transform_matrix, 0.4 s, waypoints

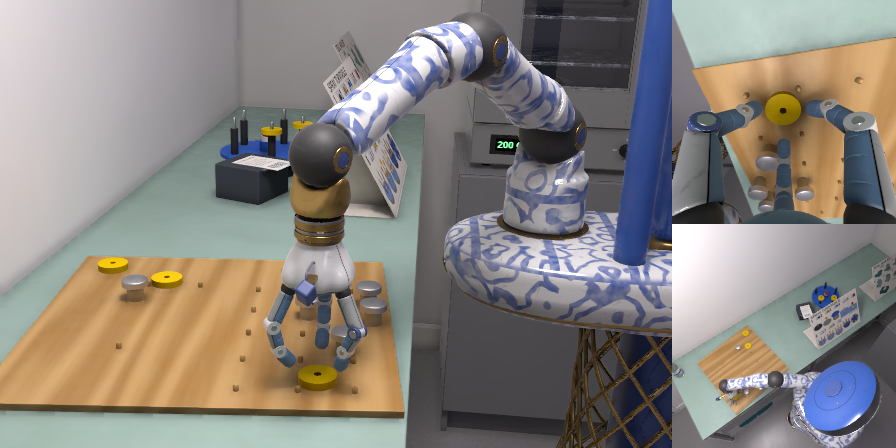R 388 510 52, 0 1 -100, 86 -51 -1, 57, tips 0 -36 147, 32 18 147, -31 18 147. Base. Camera 256 1431 530, 11 -94 -32, -99 -13 2
matrix: 0.510 0.860 -0.001 0.388 0.860 -0.510 0.009 0.510 0.008 -0.005 -1.000 0.052; gripper: 0.057; thumb: 0.000 -0.036 0.147; index: 0.032 0.018 0.147; middle: -0.031 0.018 0.147
base: 0.000 0.000 0.000

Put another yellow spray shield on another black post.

matrix: 0.502 0.865 -0.009 0.387 0.865 -0.502 0.006 0.512 0.001 -0.011 -1.000 0.028
